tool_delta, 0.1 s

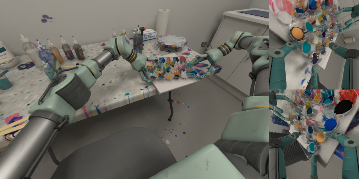R 351 380 542, -73 68 -6, 67 73 16, 93, tips 0 -54 146, 47 27 146, -49 28 146. L 95 374 504, 69 70 16, 70 -71 6, 93, tips 0 54 146, 47 -27 147, -48 -27 147. Camera 437, 0 72 70, 100 0 0

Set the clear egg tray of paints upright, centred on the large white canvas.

R500504495499500500499t500500500i501500500m501499500 L499496494501500500500t500500500i501500500m501500500
